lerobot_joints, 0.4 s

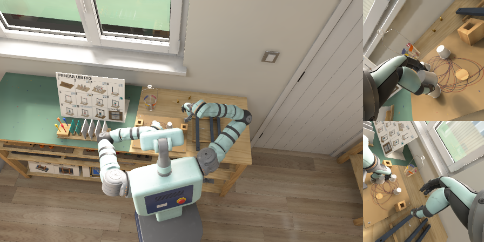R joints 87 80 -19 137 144 -131 115, 382 -203 310, 0 -1 -100, 98 18 0, 50, tips 13 8 105, 20 70 105, 5 71 106. L joints 82 25 -61 120 90 -136 136, 431 -47 98, 0 0 -100, -98 18 0, 32, tips 13 -15 104, 20 -60 105, 5 -60 105. Torso joints 165. Base. Camera -348 122 1486, 50 -20 -84, -27 -96 7
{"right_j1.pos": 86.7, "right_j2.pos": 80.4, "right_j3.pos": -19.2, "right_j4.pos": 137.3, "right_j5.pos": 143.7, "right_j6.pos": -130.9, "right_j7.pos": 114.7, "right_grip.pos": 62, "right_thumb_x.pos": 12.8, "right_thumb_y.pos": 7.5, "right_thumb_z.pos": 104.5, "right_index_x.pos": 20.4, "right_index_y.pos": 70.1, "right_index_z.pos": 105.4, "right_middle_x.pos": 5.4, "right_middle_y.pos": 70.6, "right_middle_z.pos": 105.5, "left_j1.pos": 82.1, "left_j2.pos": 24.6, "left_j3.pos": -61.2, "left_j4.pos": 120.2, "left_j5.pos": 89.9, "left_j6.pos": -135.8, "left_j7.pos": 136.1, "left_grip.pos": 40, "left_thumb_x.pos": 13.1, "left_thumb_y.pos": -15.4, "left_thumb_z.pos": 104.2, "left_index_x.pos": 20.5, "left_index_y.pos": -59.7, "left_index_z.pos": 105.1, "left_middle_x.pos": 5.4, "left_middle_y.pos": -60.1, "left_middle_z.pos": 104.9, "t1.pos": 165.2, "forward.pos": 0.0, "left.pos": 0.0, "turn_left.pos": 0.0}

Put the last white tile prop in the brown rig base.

{"right_j1.pos": 86.8, "right_j2.pos": 80.2, "right_j3.pos": -19.3, "right_j4.pos": 137.3, "right_j5.pos": 143.6, "right_j6.pos": -131.0, "right_j7.pos": 114.8, "right_grip.pos": 62, "right_thumb_x.pos": 12.8, "right_thumb_y.pos": 6.6, "right_thumb_z.pos": 104.5, "right_index_x.pos": 20.4, "right_index_y.pos": 70.3, "right_index_z.pos": 105.5, "right_middle_x.pos": 5.4, "right_middle_y.pos": 70.7, "right_middle_z.pos": 105.5, "left_j1.pos": 78.0, "left_j2.pos": 14.0, "left_j3.pos": -65.4, "left_j4.pos": 113.7, "left_j5.pos": 76.2, "left_j6.pos": -128.1, "left_j7.pos": 125.1, "left_grip.pos": 21, "left_thumb_x.pos": 13.9, "left_thumb_y.pos": -26.0, "left_thumb_z.pos": 102.3, "left_index_x.pos": 19.4, "left_index_y.pos": -54.7, "left_index_z.pos": 104.1, "left_middle_x.pos": 5.2, "left_middle_y.pos": -54.3, "left_middle_z.pos": 103.2, "t1.pos": 165.5, "forward.pos": 0.0, "left.pos": -0.2, "turn_left.pos": 0.0}
